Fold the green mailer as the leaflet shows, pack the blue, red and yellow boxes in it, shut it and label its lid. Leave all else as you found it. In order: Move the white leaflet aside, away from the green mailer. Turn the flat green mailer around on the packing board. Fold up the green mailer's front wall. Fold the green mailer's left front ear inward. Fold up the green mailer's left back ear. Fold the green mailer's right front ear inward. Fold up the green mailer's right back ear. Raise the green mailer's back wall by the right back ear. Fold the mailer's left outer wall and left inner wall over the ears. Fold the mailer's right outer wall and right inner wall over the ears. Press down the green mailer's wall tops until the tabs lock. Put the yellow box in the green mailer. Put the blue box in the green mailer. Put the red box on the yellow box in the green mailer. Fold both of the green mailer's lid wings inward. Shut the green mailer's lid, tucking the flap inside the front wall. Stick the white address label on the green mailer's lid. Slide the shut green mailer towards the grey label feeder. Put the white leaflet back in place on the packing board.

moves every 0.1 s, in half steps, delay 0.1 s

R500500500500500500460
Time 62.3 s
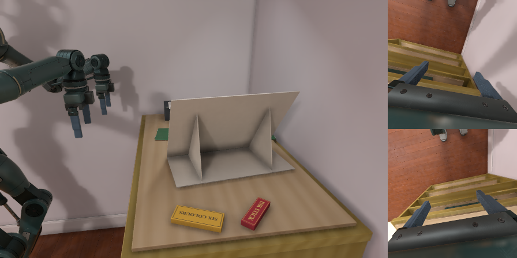C523 R409579439501600500483500599110e382533368 L397592524499600500483500599110e332563546

R517482494506502498460
R542452488516504497460
R558432485523504494460
R562430483525504494460
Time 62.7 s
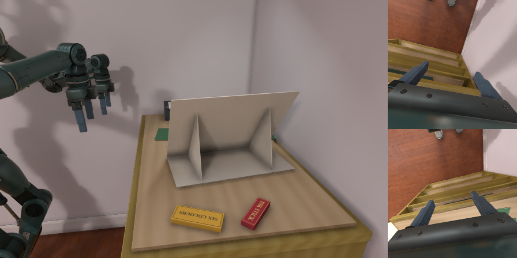C523 R416572437502600508485492599083e382531366 L397592524499600500483500599110e332563546

R562430483523504494461
R561428482523504494500
R562428483523504494500
R561430482523506494500
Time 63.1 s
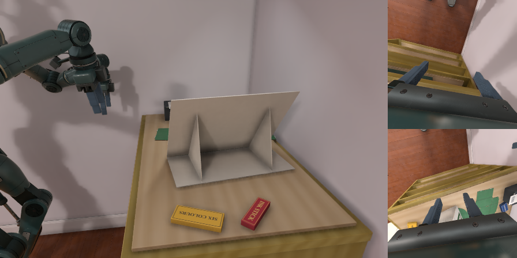C523 R429556433507596526487475596046e382526361 L397592524499600500483500599110e332563546

R564428483523506494500
R562430483523504494500
R562428483525504494500
R561428482523506494500
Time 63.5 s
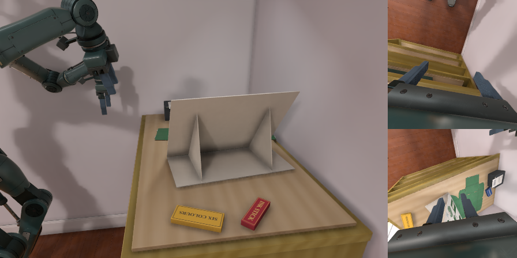C523 R443541429512590542489459590040e382520361 L397592524499600500483500599110e332563546

R546446487517504494500
R520478496
R502496499502500499500
hold
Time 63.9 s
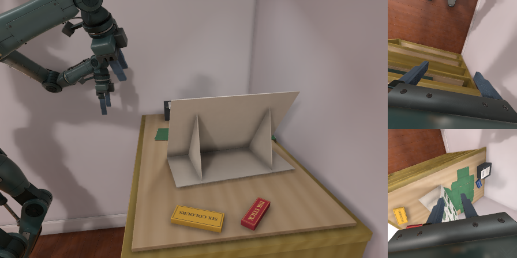C523 R451532427515585551490450586040e384516363 L397592524499600500483500599110e332563546

hold
R500502500
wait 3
B502498500
B508494502
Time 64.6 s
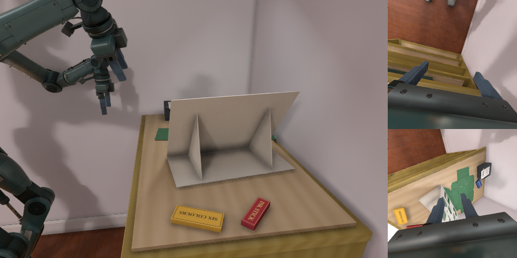C523 R451532427515585551490450586040e384516363 L397592524499600500483500599110e332563546

B517489504
B525484505
B532479506
B539474508
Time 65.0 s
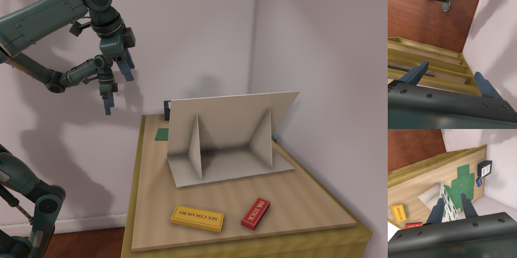C523 R458532425515585551489450586040e392516360 L404592522499600500482500598110e338563543

B544471510
B549468511
B551466511
B553465511
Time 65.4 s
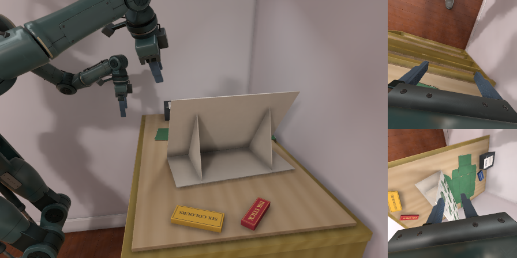C523 R479532421513585552487450586040e415516354 L423592516499600500480500598110e356563536

B552466511
B552466511
B550467510
B546470509
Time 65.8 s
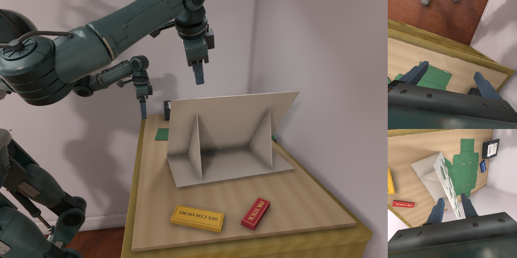C523 R506532416511585552484450585040e444516347 L446592510499600500476500597110e378563527

B540473509
B534477508
B528482506
B520487504
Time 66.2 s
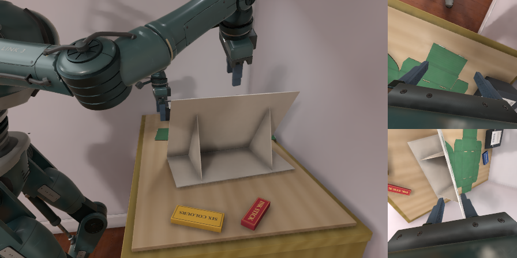C523 R527532413510585552482450585040e467516343 L464592505499600500474500596110e396563520

B512492502
hold
hold
hold
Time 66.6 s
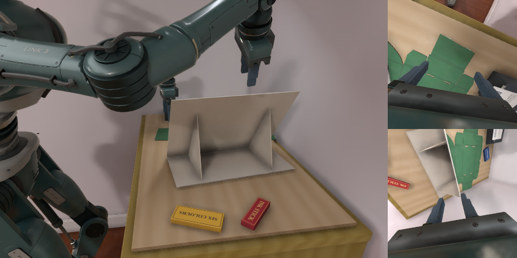C523 R534532412509585553481450584040e474516341 L471592503499600500473499596110e403563518

hold
hold
R501526527500498500492 L515514499500516500500e506484513
R499552553500494500500 L527526497500532500500e514470523
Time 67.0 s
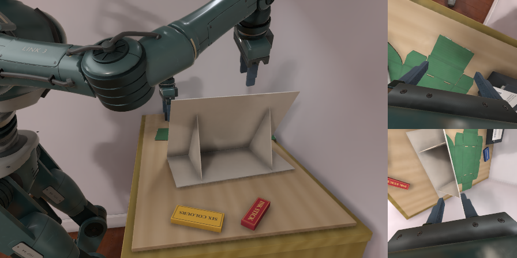C523 R534532413510585553481450584040e474517342 L471592503499600500474500597110e403561519

R500564563500494500500 L534532499500538500500e518470517
R500560557500496500500 L534532499500538500500e520480504
R501552542 L531530498500536500500
R502546531 L532530496499536498500
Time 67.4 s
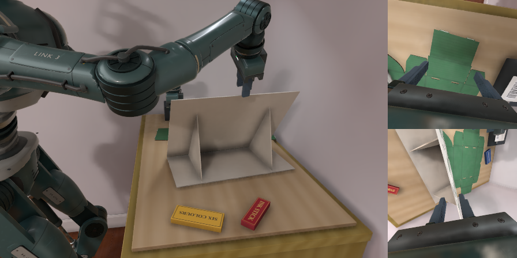C523 R533544424507585553478450584032e475521349 L477598503499600500499500600110e406557521

R505544528 L533532497499538498500
R504540526 L529528499500534500500
R501524515 L518518498500520500500
R499508504
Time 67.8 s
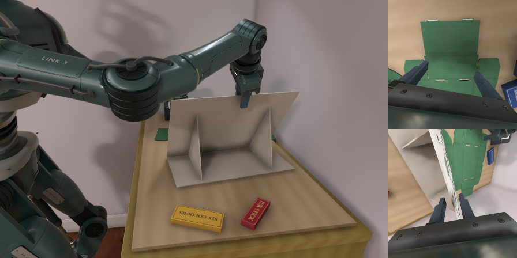C523 R534554431507585553478450584032e475525353 L484605502499600500527500596110e412556518

hold
hold
L500500500500500500500
hold
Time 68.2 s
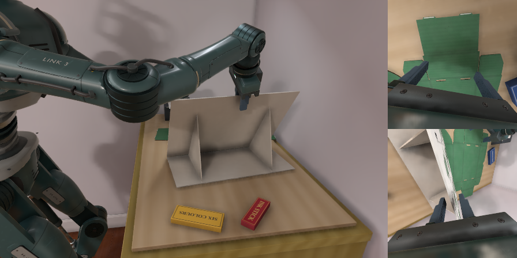C523 R534555432507585553478450583032e475526354 L485606502499600500530500596110e412555517

R501500497500500500468 L500500500500524500500
L500500500500568500500
R500500500 L500500500500596500500
L501498502501604497500
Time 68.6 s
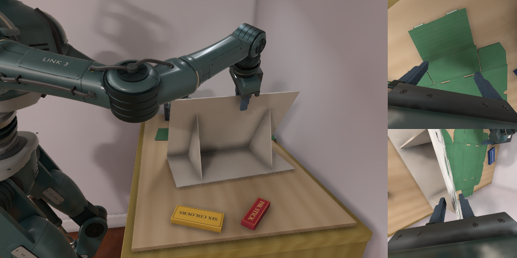C523 R534555431507585553478450583031e475526354 L485606502499600500560500580110e412554518

L501498502499606498500
L500500500500606500500
L500500500502604499500
L500500500502606499500
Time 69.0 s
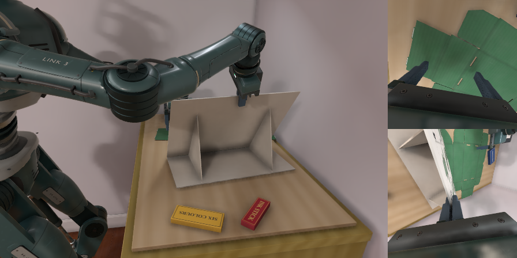C523 R534555431507585553478450584003e475526354 L484606502500600500599500513110e412551521

R500498500 L500500500500604500500
R500490500 L500500500501604502500
R500478500 L501500502500606500500
R500466500 L500500500500606500500
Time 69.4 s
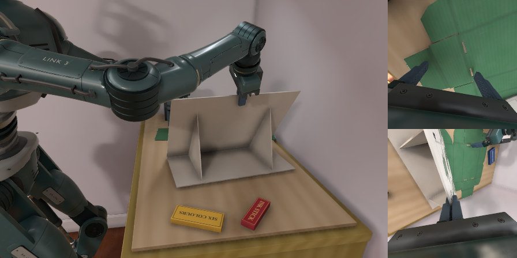C523 R534554431507585552478450584002e475525354 L485606502500600500578500437110e413547524

R500460500 L500500500502606499500
R501460502 L500500500502606499500
R501470502 L500506500500582500500
L502520499500538500500
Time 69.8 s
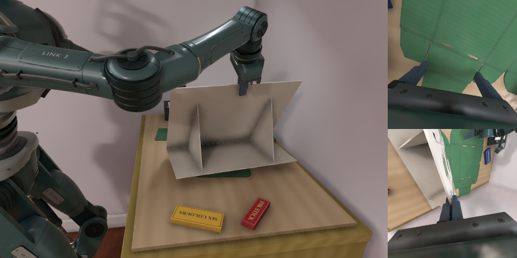C523 R534546431507585553478450584002e476521355 L485606502500600501511501401110e414544525

L501532497
L501534497
L501526497
L499514498500500500500
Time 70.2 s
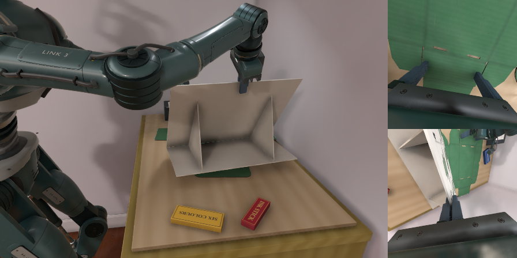C523 R534545431507585553478450584002e476520355 L485612502500600500501500400110e414546524

hold
hold
R500500500
hold
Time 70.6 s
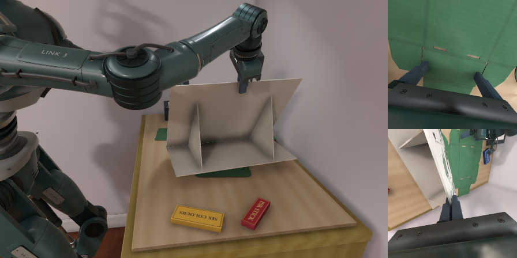C523 R534545431507585553478450584002e476520355 L485612502500600500501500400110e414546523

hold
R502500493500506500500 L499516498
R501500483500516500500
R499502473501526502500
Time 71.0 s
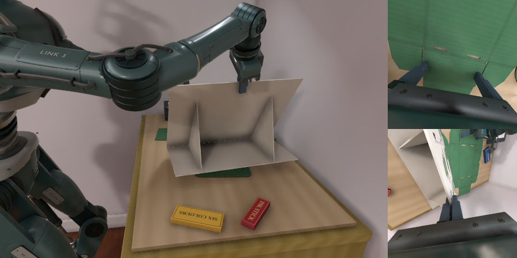C523 R534545430510585552480450585002e476521354 L485612502500600500501500400110e414546523

R499502466501532502500
R501500464500534500500
R502500463501536502500
R505502465501536502500
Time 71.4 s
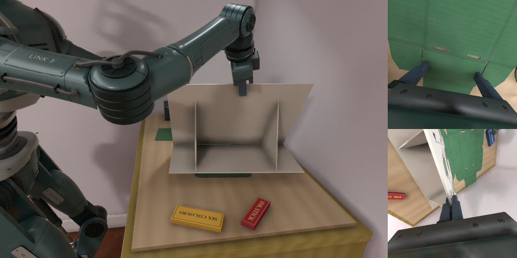C523 R534545422522585548502450587002e474523344 L485612502500600500501500400110e414546523

R508502466501536502500
R510502467501536502500
R513502468500538500500
R515502470498538501500
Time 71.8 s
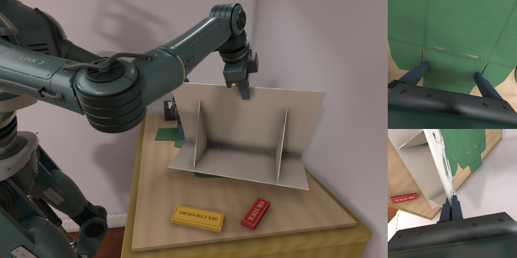C523 R535545415535585540527450582002e472523337 L485612502500600500501500400110e414546523

R518500471501538502500 L498518494500498500500
R522500472501538502500 L497518473500490500500e504506492
R525500473500538500500 L497518446500480500500e509510484
R530500475500538500500 L497518423501472502500
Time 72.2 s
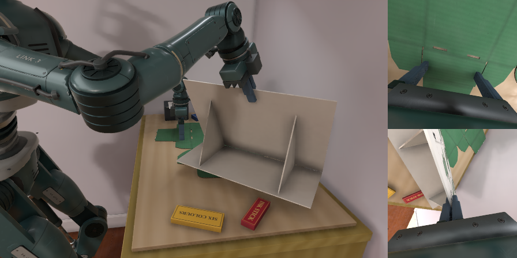C523 R539545408545585528550450571002e471522335 L485612499500600500506500400110e415546523

R532500477500538500500 L497518408501466502500
R535500478500536500500e507500521 L494520405500462500500
R539500478500536500500 L492520406500460500500
R544502479502536499500 L492520408499460503500
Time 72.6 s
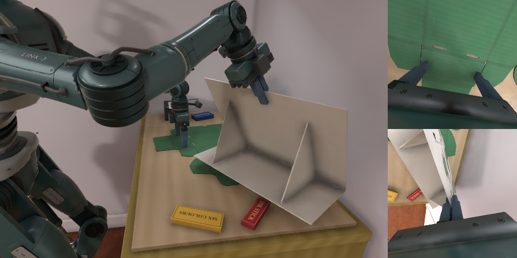C523 R546545402551585514568450554002e472521338 L485611480501600501531500405110e419549517

R548500480502538499500 L495520411499460503500
R551500483500538500500 L495520415498460501500
R556500483500536500500 L493520416498458501500
R554500486499534498500 L494520420498458501500
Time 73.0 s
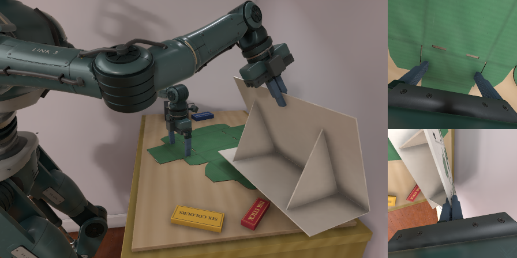C523 R557545398553585498581451531002e475519347 L485611462500600501558500418110e423553507

R551500489499530498500 L494520424500460500500
R542498492502522499500 L493520435498464501500
R528498495502514499500 L495522449498470501500
R516500497 L495522466498482501500
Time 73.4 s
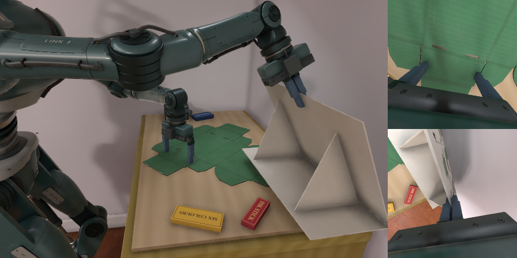C523 R566545396551585488586450514002e477514360 L484611448500600501578500437110e427556496

hold
R503502501500500500500
hold
hold
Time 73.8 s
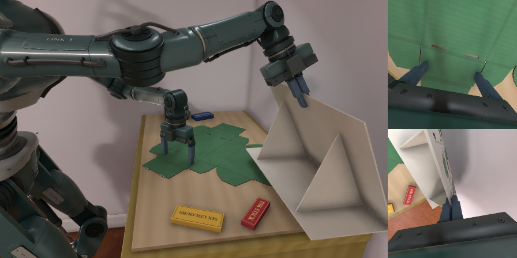C523 R567545396551585487586450513002e477513363 L484611445500600501580500440110e427556493

hold
hold
R502502499499500498500
R504502501
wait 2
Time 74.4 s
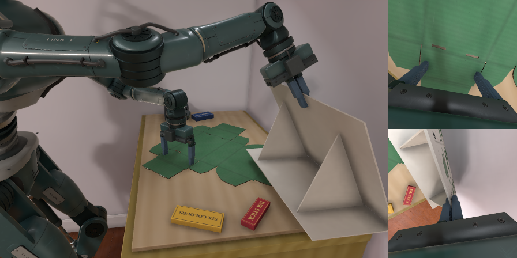C523 R567545396552584487585450513002e477513363 L484611445500600501580500440110e427556493

R502502499
hold
L496520487498494501500
L494520475498484501500
L494522462498474501500
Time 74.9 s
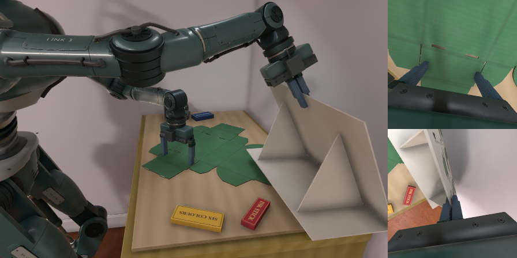C523 R567545396552584487585450513002e477513363 L484611444500600501582500443110e427556493

L492522452498464501500
L493522448498460501500
L492522452500460500500
L493522454500460500500
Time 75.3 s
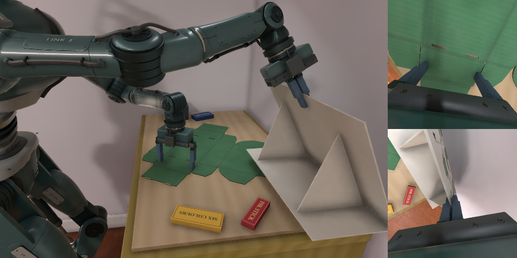C523 R567545395552584487585450513002e477513363 L483611434500600500594500465110e428558486

L493522454499460498500
L494522458499460498500
L495522460498458501500
R503506497 L496522461499458498500
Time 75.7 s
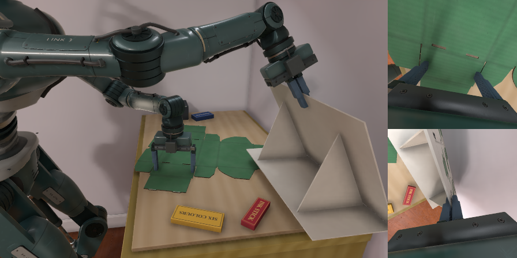C523 R567545396552584487585450513002e477513363 L482611425499600500600501493110e429559477

R505512490 L496522463499460498500
R508518485 L497522465499462498500
R509520482 L496522470502462499500
R509520482 L497522478502468499500
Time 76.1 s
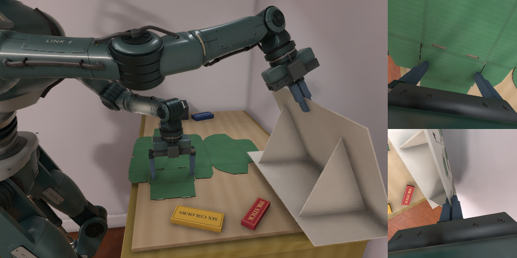C523 R568548393552584487585450513002e477514361 L482611418499600500598501521110e428560470

R508520485 L497522484499478498500
R507522489 L497524491499484498500
R504522494
R503522497
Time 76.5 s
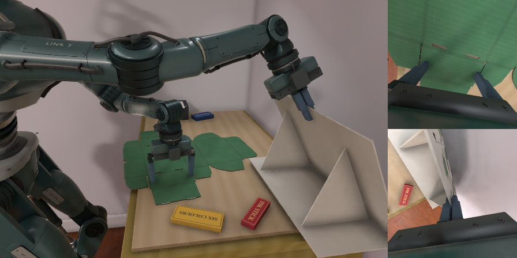C523 R569552391552585487585450513002e477516360 L482611415500600500594500534110e428560466

R502524499
R502520499
hold
hold
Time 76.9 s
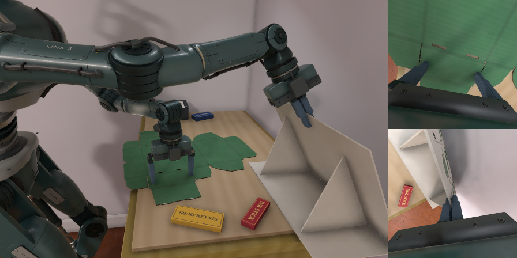C523 R569556391552584486585450513002e476518359 L482611415500600500594500534110e428560466

R504506499501500502540 L497500499
R502502499501500502540 L494480502
R488482502500500500540 L482470516501498497500
R475458506501500497540 L465474535501500497500
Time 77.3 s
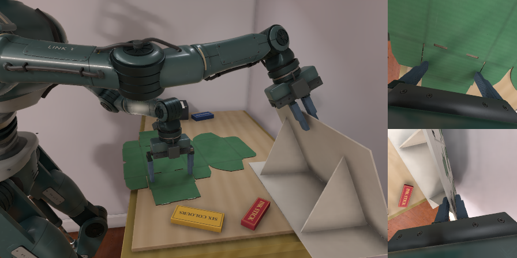C523 R569556390551585486586451513021e476518360 L481608415500600500594500535110e428560467

R471452508500500500540 L451490550501502497500
R468458511501498502540 L442500560501504497500
R455482517501486504540 L439504563
R441504520501472508540 L438502561500504500500
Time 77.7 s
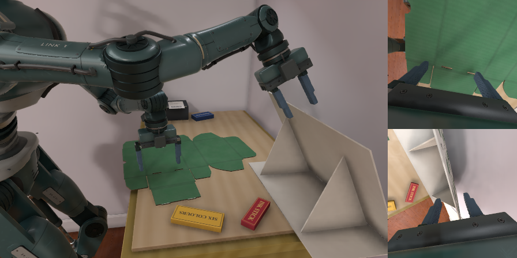C523 R562546393551585488586450515058e476516354 L470606427502600501594498533110e421566479

R434520522500464513540e489530453 L438502561501504497500e455516574
R434524524500462513539 L439504563e461500585
R437530525500464513500 L437504565502502499500e461492585
R437534527500464513500 L439504563502504499500e463482586
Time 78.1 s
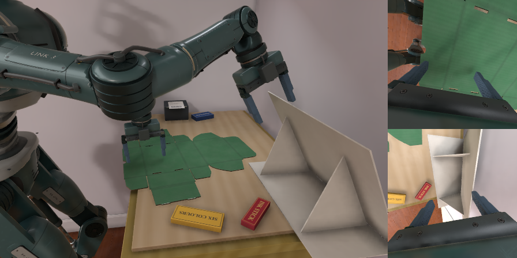C523 R546551398545589502582458540099e473522342 L454606443505600502595495531110e409569501

R439536527498464513500 L446506554e462482574
R441538526498464513500 L457510548500502500500
R442542528497464511500 L476522529
R442546528497464511500 L493530511
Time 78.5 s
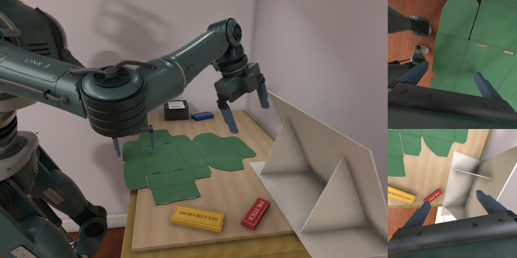C523 R534558403536593511573465559110e472526339 L445608452505600502596494529110e403567512

R444548527496464512500 L503520501
R446550527495466510500
R446550529495466510500
R446552529493464511500
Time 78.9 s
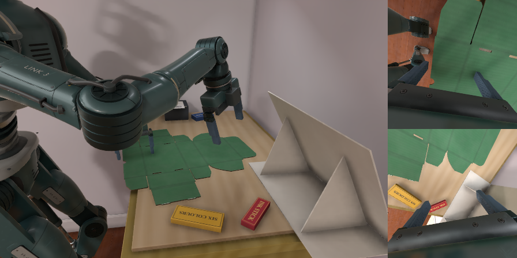C523 R522568410525596516557472578110e470530337 L445612453505600502596495529110e401567513

R446552529492464509500
R448554528492464509500 L500502500
R448554528492464507500
R450554527492466507500
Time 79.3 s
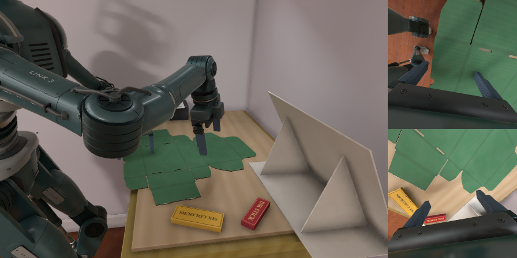C523 R510580416514598516534481592110e469535339 L445612452505600502596495529110e401567513

R451554529490464508500
R452554527489466506500 L500500500
R450554527491466505500
R453550529491464505500
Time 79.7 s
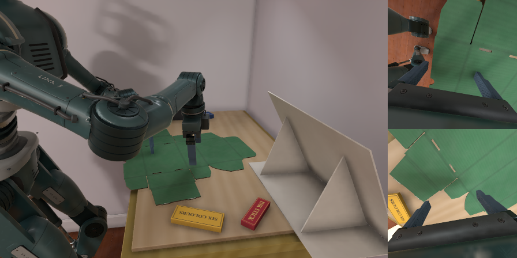C523 R499592422506599511509489599110e469539345 L445612452505600502596495529110e401567513

R453550529489464504500
R454548526489466504500
R457546523490468501500
R463542521492472501500
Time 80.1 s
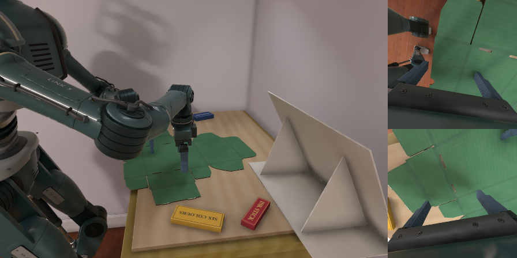C523 R489603428501600503482497598110e469543352 L445612452505600502596495529110e401567513

R475540515494482502500
R491538505
R498536501500498500500
R502532499
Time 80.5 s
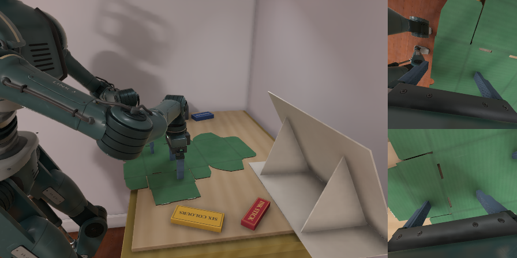C523 R484611431500600500471500596110e468546357 L445612452505600502596495529110e401567513

R501534497
hold
hold
hold
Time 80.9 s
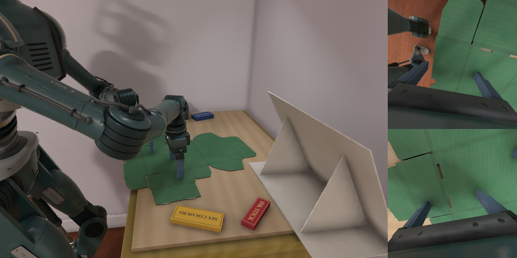C523 R484611431500600500471500596110e468546358 L445612452505600502596494529110e401567513

L503502501500500500500
hold
L509502501
R501530497 L518500504
R501528497 L521500506
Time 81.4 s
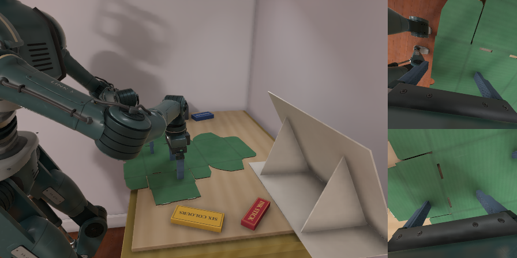C523 R484611431500600500471500596110e468546358 L446612452506600502596494529110e401567513

L519500506
L514498504
L514492504
L513484502
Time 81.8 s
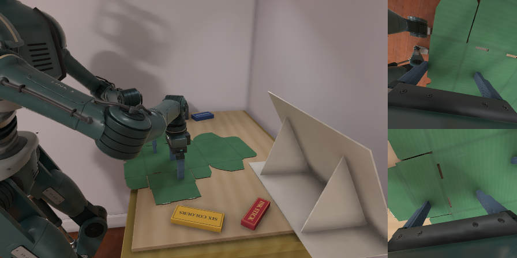C523 R484611431501600500472500596110e468546358 L448611453505600502596495529110e402567513

L513476502
L516470503
L518466503
L520464504
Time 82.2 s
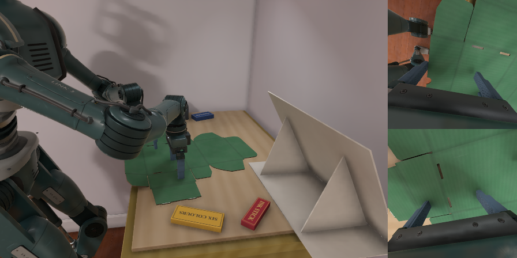C523 R485611431501600501472500596110e468546358 L449606454504600502596495528110e404566513

L522464503e529474511
L520474502e528470514
L513486502
hold
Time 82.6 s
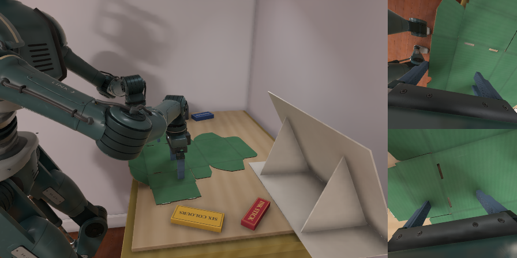C523 R485611431501600501472500596110e468546358 L451600454505600502596495528110e409561515

hold
L480516509
L457534517500500500500
L467548515
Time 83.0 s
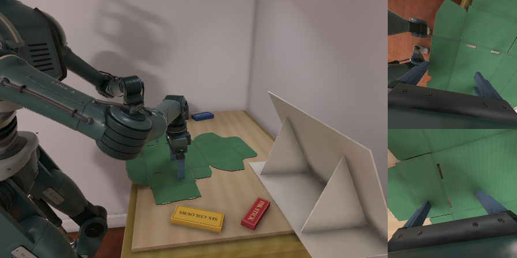C523 R485611431501600501472500596110e468546358 L448602456506600502596494529110e407561516

L494548506
L512522504
L523488505
L532460508
